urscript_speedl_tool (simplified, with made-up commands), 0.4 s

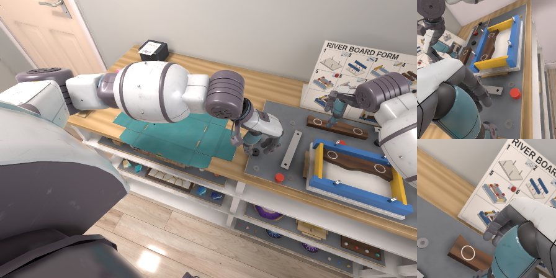R 463 575 526, 1 100 2, 33 -2 94, 59, tips 21 18 154, 30 98 155, 6 98 155. L 153 529 344, 0 100 0, -98 0 -21, 33, tips 21 -32 153, 30 -85 155, 6 -85 154. Base. Camera 675, 0 81 59, 100 0 0

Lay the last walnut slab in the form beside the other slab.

right: speedl(in_tool([0.023, 0.034, 0.076, 0.03, 0.00, 0.00]), a=5)
right: rq_move(128)
right: set_thumb([0.000, 0.000, 0.000])
right: set_index([0.000, 0.000, 0.000])
right: set_middle([0.000, 0.000, 0.000])
left: speedl(in_tool([0.000, 0.000, 0.000, 0.00, 0.00, 0.00]), a=5)
left: rq_move(185)
left: set_thumb([0.000, 0.000, 0.000])
left: set_index([0.000, 0.000, 0.000])
left: set_middle([0.000, 0.000, 0.000])
set_base([0.000, 0.000, 0.000])
